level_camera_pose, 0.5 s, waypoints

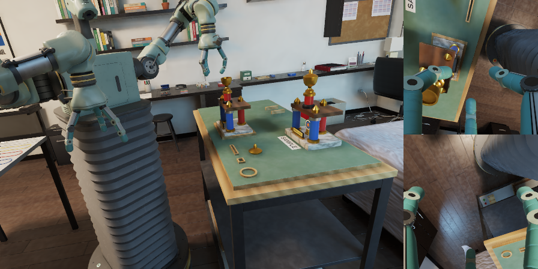R -319 230 634, 0 100 0, 73 0 68, 142, tips 0 -82 147, 71 41 147, -71 41 147. L 30 128 1039, 0 100 0, -60 0 -80, 64, tips 0 39 147, 34 -20 147, -35 -20 147. Base. Camera 463, -4 37 93, 99 10 0
R420558409500600500573500568142t500500500i500500500m500500500 L508532510500600500440500420064t500500500i500500500m500500500 B500500500

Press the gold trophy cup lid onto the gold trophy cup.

R420558408500600500573500568142 L507532510500600500440500420064 B611400611
